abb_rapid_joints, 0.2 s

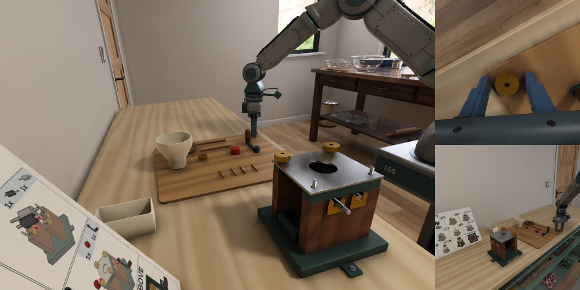R joints 53 41 7 88 -6 50 -19, 442 -428 24, 0 0 -100, 42 91 0, 45. Torso joints 491. Base. Camera 824 374 342, -25 -89 -39, -95 30 -6
MoveAbsJ [52.8,41.5,6.8,88.4,-5.8,50.2,-19.4], vmax, fine, tool0;
g_MoveTo 45.0;
Set_torso [490.9];
Set_base [0.0,0.0,0.0];

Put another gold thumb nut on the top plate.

MoveAbsJ [52.9,41.5,6.9,88.4,-5.9,50.2,-19.8], vmax, fine, tool0;
g_MoveTo 18.0;
